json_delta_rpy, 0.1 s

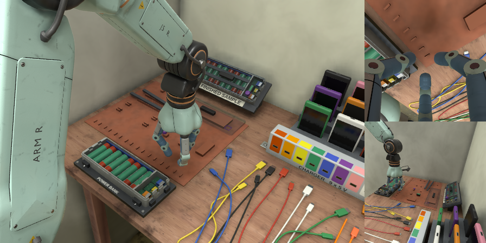R 309 -245 63, 0 0 -100, -38 -92 0, 30, tips 0 -24 147, 20 11 147, -20 12 147. Camera -254 -161 608, 78 -12 -62, -13 -99 4

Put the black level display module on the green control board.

{"arm": {"position": {"x": 20.5, "y": -11.4, "z": -1.6}, "rotation": {"roll": 0.0, "pitch": -0.2, "yaw": 5.9}, "grip": 0.22}}
